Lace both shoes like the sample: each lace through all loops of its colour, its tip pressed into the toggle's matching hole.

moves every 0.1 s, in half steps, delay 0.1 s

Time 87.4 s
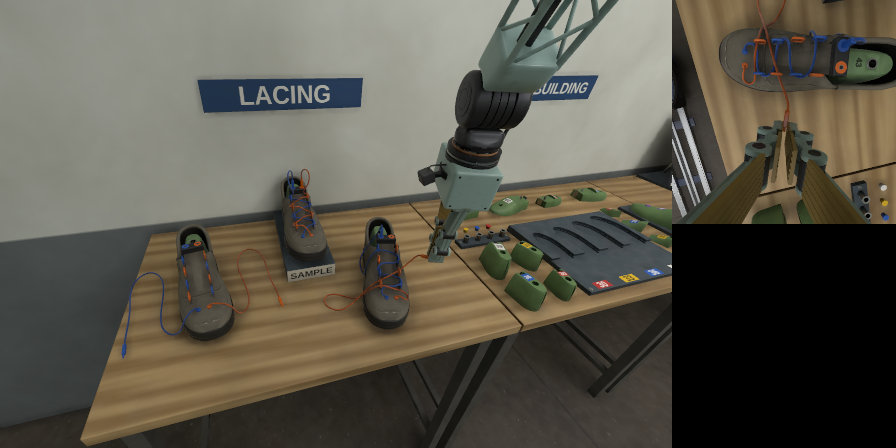C535 R562605385499600510507491599005e562434300

R544362543494542499500
R547358546496544500500
R547358546496542500500
R545358546496542500500
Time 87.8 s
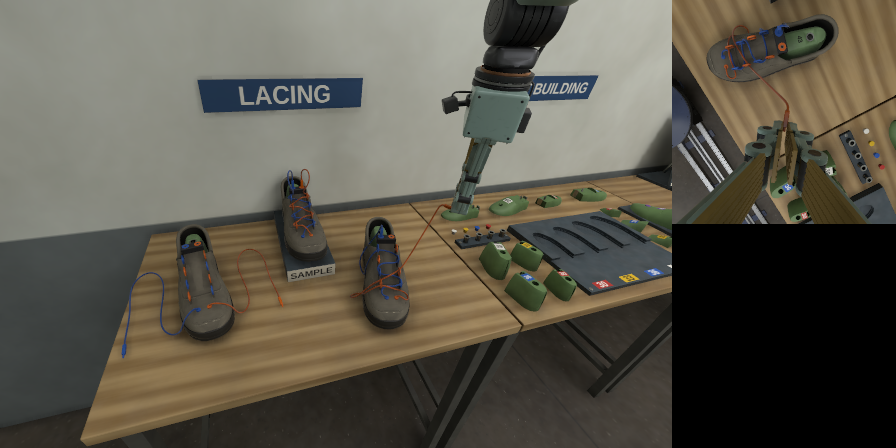C535 R571576394501600506536494593005e566428291

R545358546496544500500
R545360546496544500500
R543364545496542500500
R542374542496540503500
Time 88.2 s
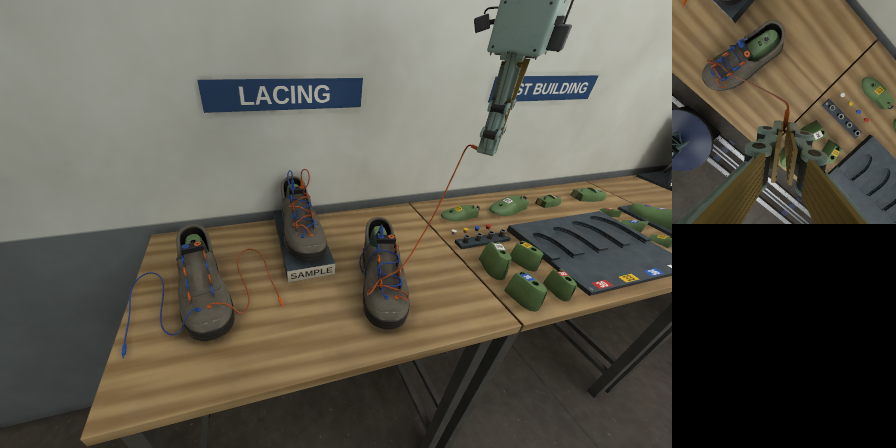C535 R580546403501600502563497577005e570426289

R535394534497534501500
R526422525497526501500
R513468515498524499500
R502514501500524500500
